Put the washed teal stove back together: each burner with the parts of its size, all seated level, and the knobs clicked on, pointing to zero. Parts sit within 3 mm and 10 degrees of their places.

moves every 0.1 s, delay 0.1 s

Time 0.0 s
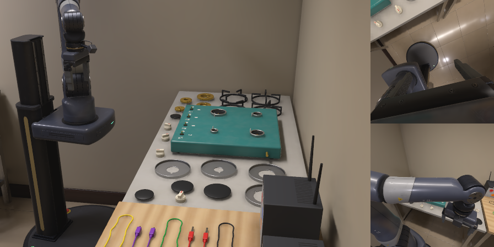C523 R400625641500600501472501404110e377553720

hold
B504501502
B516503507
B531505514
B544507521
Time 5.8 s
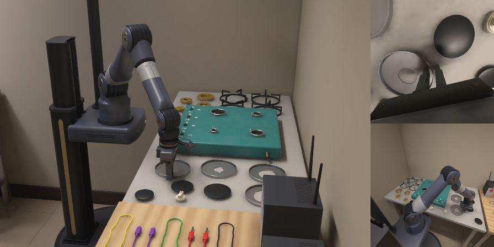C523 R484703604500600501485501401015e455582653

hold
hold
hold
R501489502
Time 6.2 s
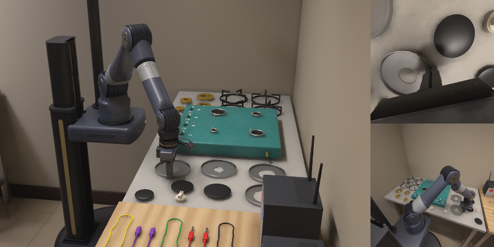C523 R484703604500600501485501401003e454582653

R503478505500501500500
R508466513500503500500
R513459521500506500500
R519459529500508500500
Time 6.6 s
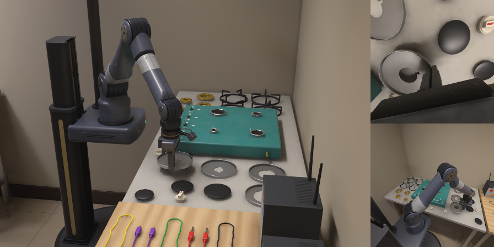C523 R487693608500600500481500402003e453577658

R522468535501509500500
R526477540501510500500
R528485543500511500500
R530490545500511500500
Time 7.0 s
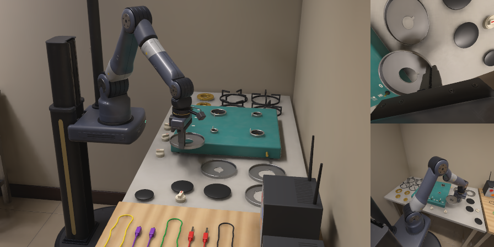C523 R497680623499600500467500405003e453569671

R529492545501511499500
R530493545501511499500
R529496545501511499500
R529497545501512500500
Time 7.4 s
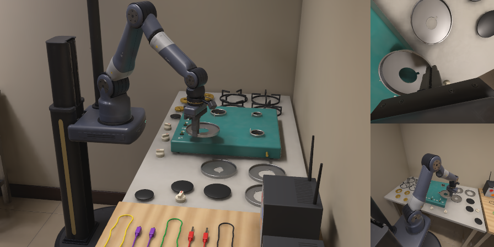C523 R510677643500600500452500412003e457566682

R530497545500512500500
R530498544500511499500
R529498544501511499500
R530498545501512499500
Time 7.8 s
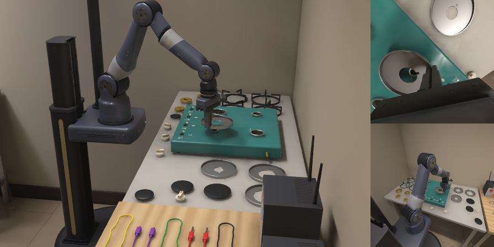C523 R523676662500600499437499422003e462565690

R529498544501512500500
R529498545501512500500
R529497545500511499500
R529497545500511499500
